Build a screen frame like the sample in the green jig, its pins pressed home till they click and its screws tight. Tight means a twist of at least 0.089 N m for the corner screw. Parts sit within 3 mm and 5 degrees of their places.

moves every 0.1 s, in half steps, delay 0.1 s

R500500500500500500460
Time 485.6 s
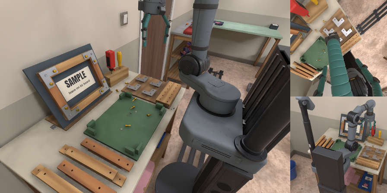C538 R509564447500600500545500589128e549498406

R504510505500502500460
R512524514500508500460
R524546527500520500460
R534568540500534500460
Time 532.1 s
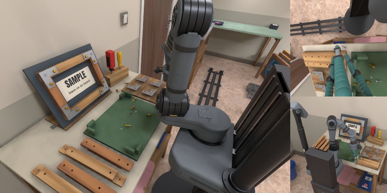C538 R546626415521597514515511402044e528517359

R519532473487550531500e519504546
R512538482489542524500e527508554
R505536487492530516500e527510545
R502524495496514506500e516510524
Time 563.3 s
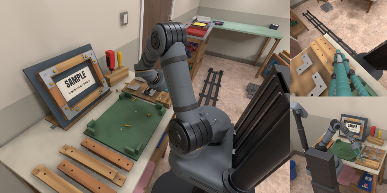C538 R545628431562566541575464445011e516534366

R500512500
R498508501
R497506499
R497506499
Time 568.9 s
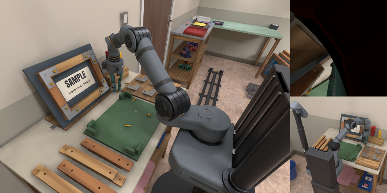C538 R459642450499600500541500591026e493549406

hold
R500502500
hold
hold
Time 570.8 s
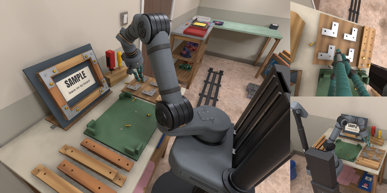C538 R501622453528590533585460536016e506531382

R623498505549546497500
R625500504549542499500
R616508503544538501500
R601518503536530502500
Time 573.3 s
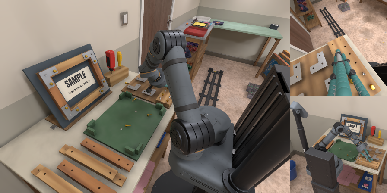C538 R543631453551563558586462465016e519541373

R496506495
hold
R500502500
hold
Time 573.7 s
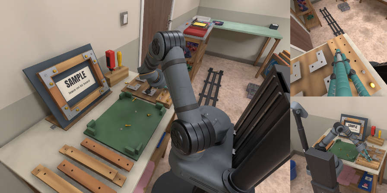C538 R542632452552563558586462465016e518542373

hold
hold
R500498500500500500510
hold
hold
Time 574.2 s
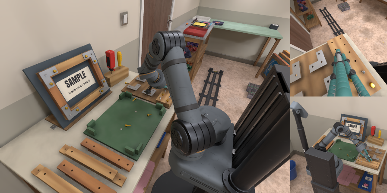C538 R542633452551563558586462465016e518542373

hold
R500502500
hold
R500492500
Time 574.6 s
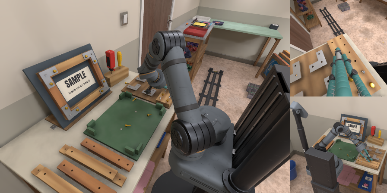C538 R542632452552563558586462465026e518541373

R500476500
R491464495492494497540
R474466485476484490540
R459474476461476484540
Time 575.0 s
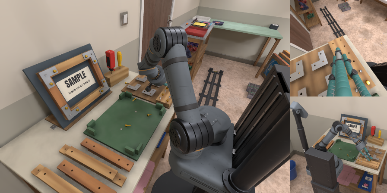C538 R540627451551565557586459470027e518538371

R454486474451468481540
R454496474447462483540
R459500474448460485540
R461500475447458487540
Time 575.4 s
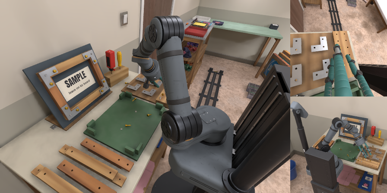C538 R531624445547577543582444510058e514531371

R459502476448458489540
R459502476449456491538
R462502477450454495500
R462502477450454499500
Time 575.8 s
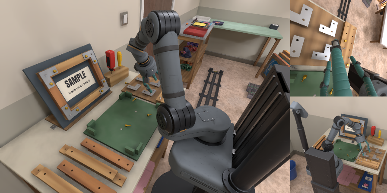C538 R522624439543587526566450556094e512528375

R461504475450452499500
R461506475453452502500
R459506474452452505500
R458510472454452509500
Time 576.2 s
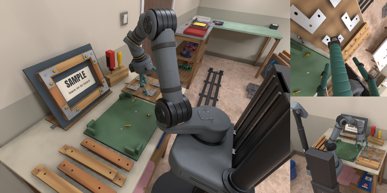C538 R513625434536593507539478590110e510528381

R456516473454450510500
R461522475462456512500
R473530481470466511500
R485530489480478508500
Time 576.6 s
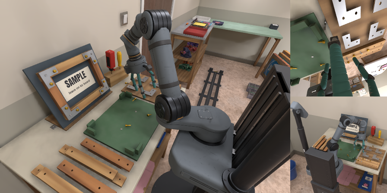C538 R504629428530595490505509599109e507530390

R494522496
R500512500499498503500
R500506500
hold
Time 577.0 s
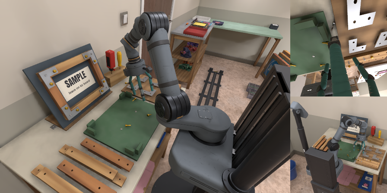C538 R503633427529595485497516599110e506532394

hold
hold
hold
R500510500
R500520500
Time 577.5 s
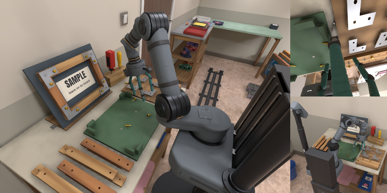C538 R503634427528595486497516599110e506532394

R500522500e493514503
R502520499
R500514500
R496508502
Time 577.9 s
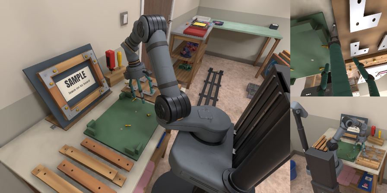C538 R503638427529595486497516599110e505535395

R486504508
R477500512
R471500514
R471500514
